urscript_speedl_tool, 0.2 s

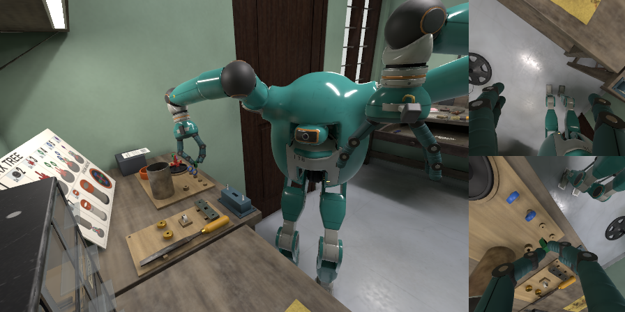R -175 312 742, 18 95 -24, 98 -19 0, 10, tips 0 -10 145, 12 8 147, -12 26 147. L 274 200 379, 0 100 0, -91 0 41, 126, tips 0 75 145, 12 -74 147, -12 -74 147. Base. Camera 415, -3 38 92, 100 8 0

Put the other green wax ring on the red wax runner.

speedl(in_tool([0.132, -0.141, -0.085, -0.05, 0.04, -0.21]), a=5) # right
rq_move(255) # right
set_thumb([0.000, 0.000, 0.000]) # right
set_index([0.000, 0.000, 0.000]) # right
set_middle([0.000, 0.000, 0.000]) # right
speedl(in_tool([0.000, 0.000, 0.000, 0.00, 0.00, 0.00]), a=5) # left
rq_move(0) # left
set_thumb([0.000, 0.000, 0.000]) # left
set_index([0.000, 0.000, 0.000]) # left
set_middle([0.000, 0.000, 0.000]) # left
set_base([0.000, 0.000, 0.00])
